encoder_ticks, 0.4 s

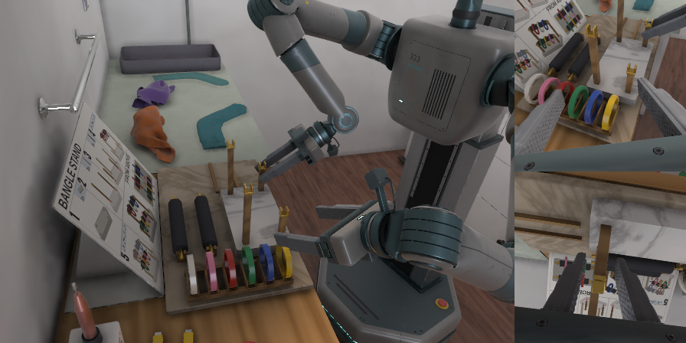R joints 111 5 -137 133 -135 93 -24, 578 -121 99, 78 -26 -57, 32 95 0, 40. L joints 53 34 -22 83 -82 91 -46, 695 191 204, 9 -84 -53, -99 -15 6, 100. Torso joints 655. Base. Camera 1071 590 682, -46 -69 -56, -85 53 4
3306,2106,491,3561,513,3107,1778,40,2655,2435,1796,2992,1117,3083,1523,100,655,0,0,2048

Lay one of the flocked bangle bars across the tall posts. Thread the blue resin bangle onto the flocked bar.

3328,2106,548,3603,579,3129,1812,40,2601,2462,1769,3157,961,2973,1799,100,656,0,0,2048
